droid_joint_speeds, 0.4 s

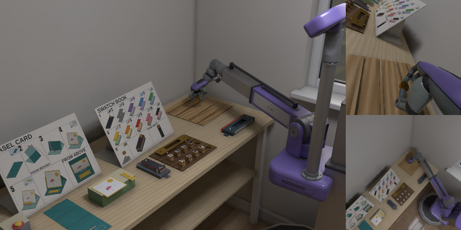R joints 23 96 235 35 -84 -72, 769 -182 70, 0 0 -100, 66 75 0, 3, tips 18 31 103, 18 66 105, 7 32 73, -8 29 66, -17 31 59. Torso joints 500. Base. Camera -493 1775 1135, 53 -72 -45, -81 -59 0

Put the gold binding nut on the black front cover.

[-0.29, 0.06, -0.144, -0.07, 0.11, 0.27, 1.00, 0.000, 0.000, 0.000, 0.000, 0.000, 0.000, 0.000, 0.000, 0.000, 0.000, 0.000, 0.000, 0.000, 0.000, 0.000, 0.000, 0.000, 0.000, 0.000]
